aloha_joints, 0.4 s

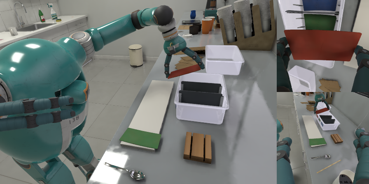R joints 26 58 57 130 127 -87 66, 308 -273 294, 41 87 -29, 91 -34 26, 126, tips 0 -75 146, 12 74 147, -12 74 147. L joints 102 77 -61 112 -94 88 -123, 528 239 148, 36 1 -93, -93 2 -36, 126, tips 0 74 145, 12 -76 145, -12 -74 146. Torso joints 439. Base. Camera 575 -499 482, -28 81 -51, 96 29 -8
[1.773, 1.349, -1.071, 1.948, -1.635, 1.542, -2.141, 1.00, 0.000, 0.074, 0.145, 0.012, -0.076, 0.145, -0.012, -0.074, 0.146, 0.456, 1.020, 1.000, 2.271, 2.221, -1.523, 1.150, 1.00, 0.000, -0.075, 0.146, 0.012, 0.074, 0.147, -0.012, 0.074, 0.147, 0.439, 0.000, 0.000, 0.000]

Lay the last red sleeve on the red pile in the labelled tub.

[1.805, 1.227, -1.149, 1.460, -1.538, 1.617, -2.463, 0.93, 0.000, 0.066, 0.148, 0.012, -0.069, 0.148, -0.012, -0.067, 0.149, 0.459, 1.024, 1.004, 2.271, 2.225, -1.522, 1.153, 1.00, 0.000, -0.075, 0.146, 0.012, 0.074, 0.147, -0.012, 0.074, 0.147, 0.438, 0.000, 0.000, 0.000]
